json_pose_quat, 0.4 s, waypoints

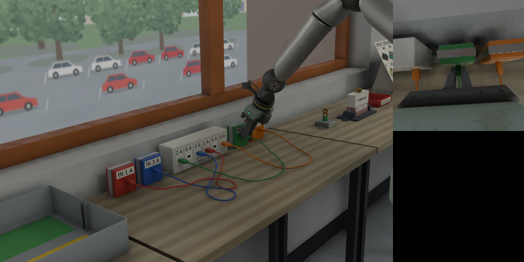R 700 -35 801, 50 -1 -87, -1 -100 0, 12. Base. Camera -221 1237 1255, 65 -71 -27, -75 -66 -4
{"arm": {"position": [0.700, -0.035, 0.801], "rotation": [0.003, 0.966, -0.004, 0.258], "gripper": 0.012}, "base": [0.000, 0.000, 0.000]}

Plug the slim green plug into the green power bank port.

{"arm": {"position": [0.699, -0.035, 0.801], "rotation": [0.003, 0.966, -0.004, 0.257], "gripper": 0.023}}
